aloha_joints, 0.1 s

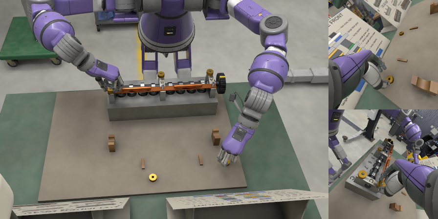R joints 143 72 -112 105 131 -72 -61, 425 -250 157, -1 0 -100, 3 100 0, 16, tips 15 32 124, 25 63 125, 6 62 125, -10 41 58. L joints 122 31 -110 62 113 -42 -17, 677 136 62, 0 0 -100, -76 65 0, 35, tips 15 -22 124, 24 -72 125, 6 -72 125, -10 -41 66. Torso joints 430. Base. Camera 1261 -134 1001, -65 6 -76, 8 100 1
[2.131, 0.532, -1.927, 1.080, 1.979, -0.726, -0.295, 0.37, 0.015, -0.022, 0.124, 0.024, -0.072, 0.125, 0.006, -0.072, 0.125, -0.010, -0.041, 0.066, 2.497, 1.259, -1.954, 1.838, 2.280, -1.262, -1.062, 0.17, 0.015, 0.032, 0.124, 0.025, 0.063, 0.125, 0.006, 0.062, 0.125, -0.010, 0.041, 0.058, 0.430, 0.000, 0.000, 0.000]

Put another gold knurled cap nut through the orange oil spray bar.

[2.132, 0.533, -1.928, 1.082, 1.978, -0.725, -0.293, 0.37, 0.016, -0.021, 0.124, 0.023, -0.072, 0.125, 0.006, -0.071, 0.125, -0.010, -0.041, 0.066, 2.521, 1.317, -1.954, 1.916, 2.197, -1.183, -0.865, 0.01, 0.019, 0.062, 0.110, 0.021, 0.046, 0.119, 0.005, 0.046, 0.117, -0.010, 0.042, 0.057, 0.430, 0.000, 0.000, 0.000]
